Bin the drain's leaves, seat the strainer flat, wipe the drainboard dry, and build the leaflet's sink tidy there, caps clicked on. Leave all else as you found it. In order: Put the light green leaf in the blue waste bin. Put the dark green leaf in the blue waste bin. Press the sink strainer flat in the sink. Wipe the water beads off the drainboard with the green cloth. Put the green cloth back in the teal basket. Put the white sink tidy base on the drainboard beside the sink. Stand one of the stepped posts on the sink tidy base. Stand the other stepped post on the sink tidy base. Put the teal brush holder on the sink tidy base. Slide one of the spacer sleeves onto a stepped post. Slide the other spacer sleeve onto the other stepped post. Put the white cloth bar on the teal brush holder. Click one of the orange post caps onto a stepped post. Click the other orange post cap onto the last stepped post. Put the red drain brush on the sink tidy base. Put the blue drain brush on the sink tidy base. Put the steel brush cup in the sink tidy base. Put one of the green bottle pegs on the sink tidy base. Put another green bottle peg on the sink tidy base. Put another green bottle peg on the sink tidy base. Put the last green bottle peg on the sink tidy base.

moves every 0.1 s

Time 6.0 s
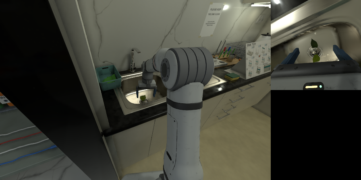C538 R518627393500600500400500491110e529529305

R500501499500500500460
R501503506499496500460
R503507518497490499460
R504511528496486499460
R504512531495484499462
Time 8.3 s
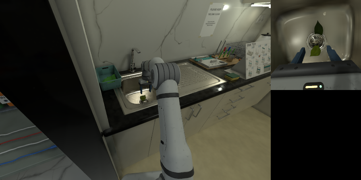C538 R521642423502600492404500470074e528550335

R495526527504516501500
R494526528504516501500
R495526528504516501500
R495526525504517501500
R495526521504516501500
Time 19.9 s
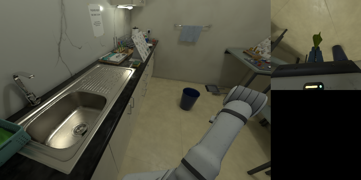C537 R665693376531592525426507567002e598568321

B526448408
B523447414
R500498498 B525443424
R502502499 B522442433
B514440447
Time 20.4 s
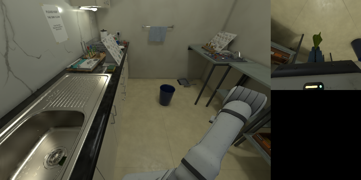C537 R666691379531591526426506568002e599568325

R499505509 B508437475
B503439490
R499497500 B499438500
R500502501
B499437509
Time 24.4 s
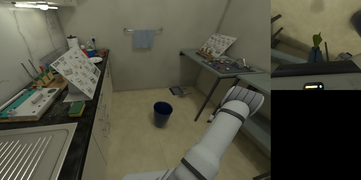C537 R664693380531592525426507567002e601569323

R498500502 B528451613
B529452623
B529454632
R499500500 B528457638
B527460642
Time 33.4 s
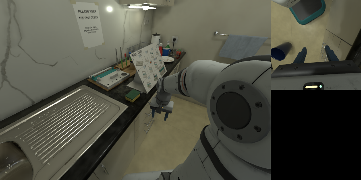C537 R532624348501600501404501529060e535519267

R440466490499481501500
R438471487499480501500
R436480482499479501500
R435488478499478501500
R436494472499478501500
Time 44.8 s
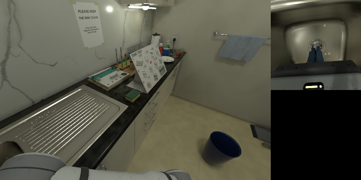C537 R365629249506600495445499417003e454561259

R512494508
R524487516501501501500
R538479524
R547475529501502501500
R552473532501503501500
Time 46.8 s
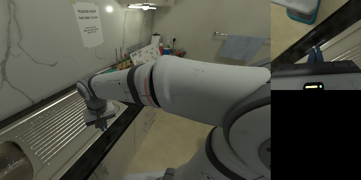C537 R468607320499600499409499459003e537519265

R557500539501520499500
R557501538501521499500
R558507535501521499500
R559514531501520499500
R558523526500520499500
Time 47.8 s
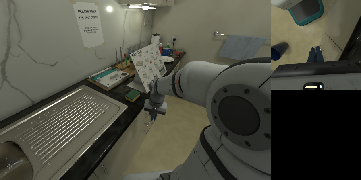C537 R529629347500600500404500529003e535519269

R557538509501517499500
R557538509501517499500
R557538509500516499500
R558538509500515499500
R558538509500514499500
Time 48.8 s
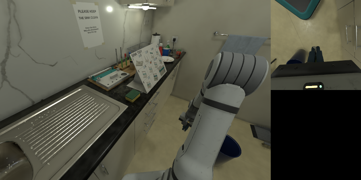C537 R589669355499600500430499572003e562533311

R559537510501508498500
R560537510501507497500
R560537510503507496500
R560537511504506494500
R560537511504505493500
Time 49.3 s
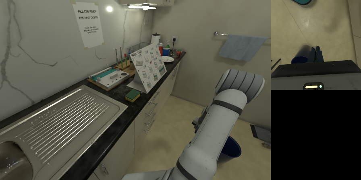C537 R620689360504600504440500580003e584551322

R561537511505504493500
R562536511506504492500
R562536511506504491500
R561536511505503491500
R561536510505502491500
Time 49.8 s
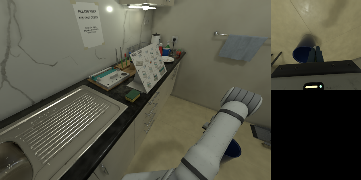C537 R652708366518598512446500584003e602573325

R562536510506502490500
R562536510506502490500
R562535510506502490500
R562535510506501490500
R560538509507501489500
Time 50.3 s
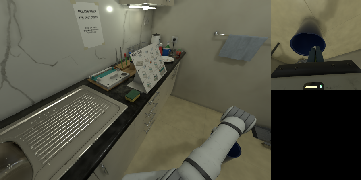C537 R684726371534592521448500585003e615601325

R558541506507501488500
R552543502507501488500
R546544500506501489500
R535538498505500491500
R523528497504500493500
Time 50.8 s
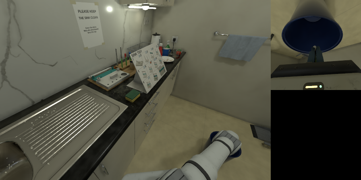C537 R710748373550582529449500586003e618641318

R512514499
R504506500
R501501500501500499500
hold
hold
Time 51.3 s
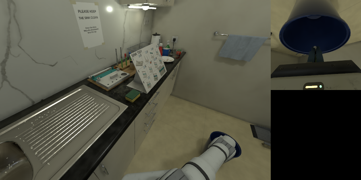C537 R713752372553579531449500586003e617650316

R500500500500500500532
hold
hold
hold
hold
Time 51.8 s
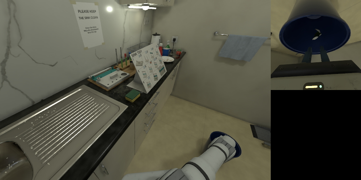C537 R713752372553579531449500586030e617650316

hold
hold
hold
hold
hold
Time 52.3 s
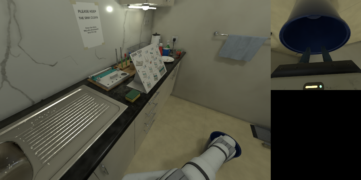C537 R713752372553579531449500586035e617650316

hold
hold
R491488501498498502500
R481474502497496505465
R468461503495494508500
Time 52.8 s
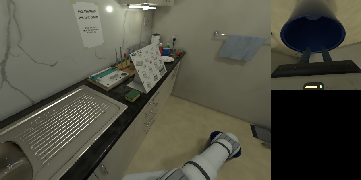C537 R709746373550581531447500585035e619638318

R456459502493493510500
R447458502493492510500
R442462499493491510500
R440466495492491510500
R439466493492491510500
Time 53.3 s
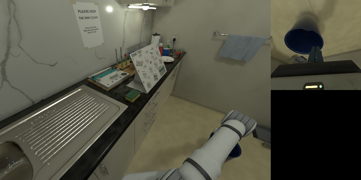C537 R682726372531591526435500576000e615599324

R438466491492490509500
R438465491492490509500
R439465491492490508500
R440465491492490507500
R440465491492489507500
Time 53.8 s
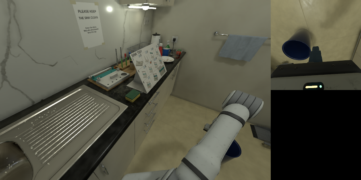C537 R649707367514597517422501563000e602572325

R440465490492489507500
R440465490492489506500
R441465490492488505500
R441464491493487504500
R441464491494487504500
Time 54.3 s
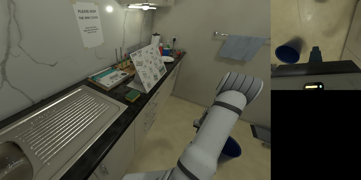C537 R618688362503600505411501545000e583550322

R442464491495486503500
R443463491496485502500
R442463491498485501500
R443463491499485501500
R443463491499483501500
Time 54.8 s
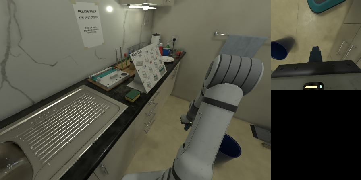C537 R588669357501600500402501520000e561533311

R443462491499482501500
R443462491500482501500
R444462491500481501500
R444462491499480501500
R444462491499479501500
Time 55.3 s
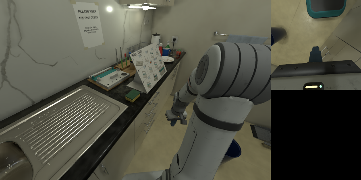C537 R558648352501600500401501486000e541522290

R444462491500478501500
R444461491500477501500
R444461491500477501500
R444462491499477501500
R443463490499476501500
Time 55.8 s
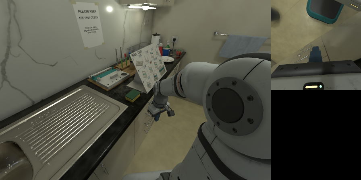C537 R528628347501600500415501447000e535519269

R442464489500475501500
R442467485500474501500
R441472482499474501500
R440480478499474501500
R440487473500473501500
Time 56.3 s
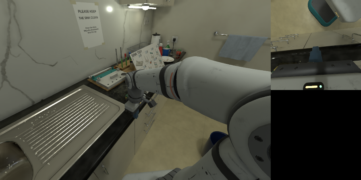C537 R497613338501600500448501414000e538519262

R440492469500472501500
R441497466499473501500
R441499465499473501500
R442499463499474501500
R441499463499475501500
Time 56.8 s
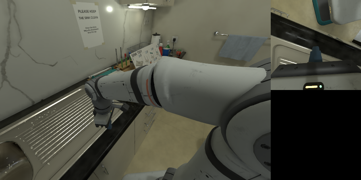C537 R466610320501600501495501400000e535519267

R441500463499476501500
R441500463500478501500
R442500463500479501500
R442500463499480500500
R441500463499481500500
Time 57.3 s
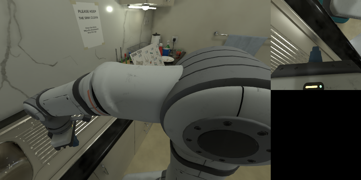C537 R436610300501600501535500406000e519520272

R441501463499482501500
R442501463499484501500
R442501462500485501500
R442503462500485501500
R443510463499487501500
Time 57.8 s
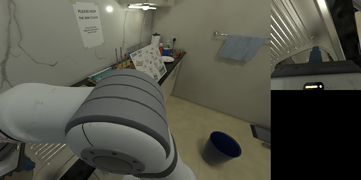C537 R405611280501600501561500421000e494527271

R445519464499488501500
R448527465500488501500
R450532466500489501500
R450535466500490500500
R450535467500490500500
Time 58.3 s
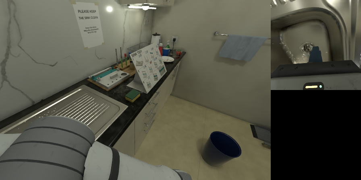C537 R378625262501600501576500435000e468544264

R452534467499490501500
R456532470499491501500
R464527476500493501500
R474520482500495501500
R487509490
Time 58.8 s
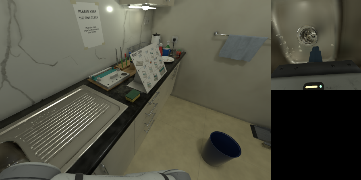C537 R358640248501600500584500446000e449568257

hold
R500500499
hold
hold
hold
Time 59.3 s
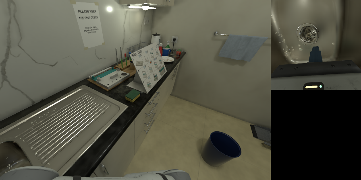C537 R357641247500600500585500447000e449569257

R505514503501499502500
R510530506502498503500
R514540509503497504500
R514542509503497505500
R511536506502499504500
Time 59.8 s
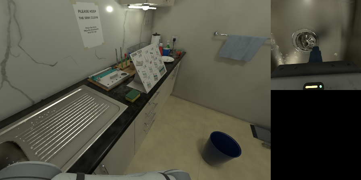C537 R363658250493600504586508450000e452564257

R506527503501500502500
R502519501
R500513500
R500511500
R500511500
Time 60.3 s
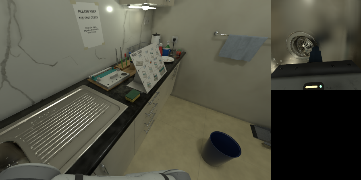C537 R363668251492600504586509450000e450566257

R500511500
R500510500
R500506500
R500502500
R498502501
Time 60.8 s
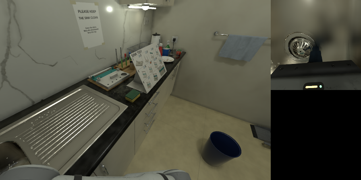C537 R363670251492600504586509450000e449568257

R496502502
R495502503
R494502504
R494502504
R495502504
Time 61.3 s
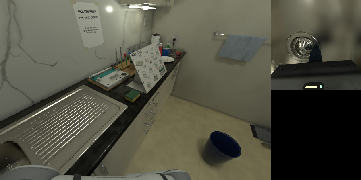C537 R361671252493600504586508450000e448570257

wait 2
R499501501
hold
R499499501500501501540
R500486503499505502540
R502470505498510504540
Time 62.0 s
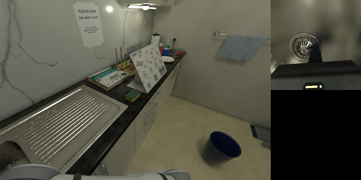C537 R361669253492600504585509447001e449569258

R504457506498514506540
R504453507497516506540
R504451508497516506540
R504451508497516506537
R505451507497517507500
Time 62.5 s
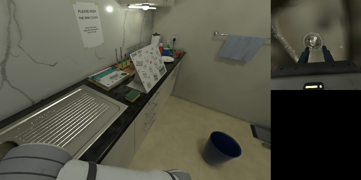C537 R362644256481598503565514425046e460552261

R505451508497517507500
R504451508497517506500
R504452508497516506500
R504457508497516506500
R505464509497515506500
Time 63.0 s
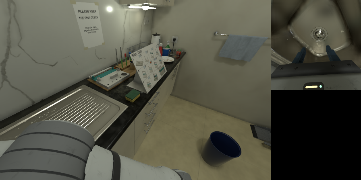C537 R365618261470595505537516408065e473540263

R506475511498509503500
R508484512
R506492508
hold
hold
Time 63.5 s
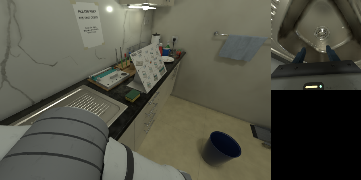C537 R368610265468595505529515405065e478537265

hold
hold
R500498500
R500494500e500493500
R500489500e500487500
R500484500e500483500
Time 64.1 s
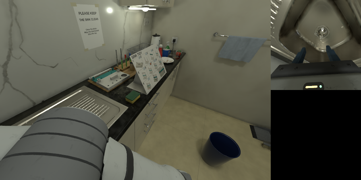C537 R367611265468595505529515405065e478538265

R500481500e500481500
R500477500e501478500
R500473500e501477500
R500473500e501477500
R500475501e501478500
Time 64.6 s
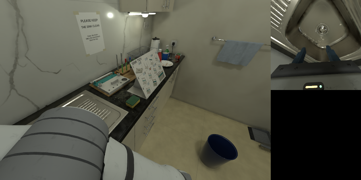C537 R367609265468595505529515405065e478538265

R500478501e501479500
R500480500e500479500
R500478500e501478500
R500479500e500478500
R500478500e500478500
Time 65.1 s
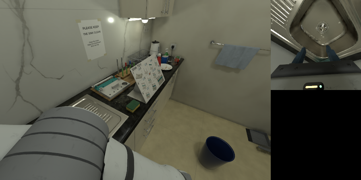C537 R367609265468595505529515405065e478538265

R500478500e501478500
R500479500e501478500
R500479500e501478500
R500478500e501478500
R500477500e501478500
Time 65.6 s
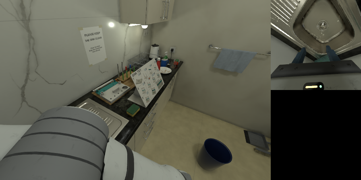C537 R367609265468595505529515405065e478538265

R500477500e501478500
R500478500e501478500
R500479500e500478500
R500478500e500478500
R500478500e501478500
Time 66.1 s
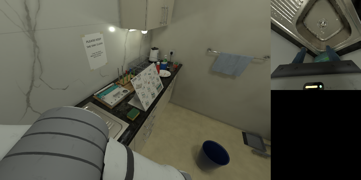C537 R367609265468595505529515405065e478538265

R500478500e501478500
R500479500e501478500
R500479500e501478500
R500479500e500478500
R500481500e500478500
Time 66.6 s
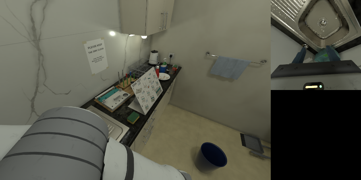C537 R367609265468595505529515405065e478538265

R500485500e500480500
R500490500e500487500
R500495500e501494500
hold
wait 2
B500500496
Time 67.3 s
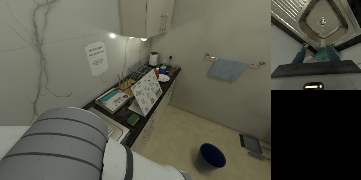C537 R367611265468595505529515405065e478537265

B500500488
B500500477
R500499502500501500500 B500500466
R500500502 B500500455
R500500501 B499501444
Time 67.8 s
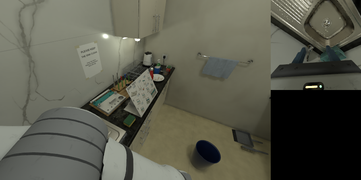C537 R367611265468595506528515405065e477537264

R501500502 B498501433
B498501424
B499502414
R500499502 B498503405
B498504397
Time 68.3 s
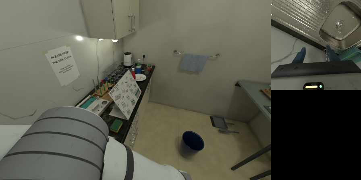C537 R368611266468595506528515405065e477537263

B498504392
R501500501 B498505389
B496507387
R499500499 B496508386
B498505390
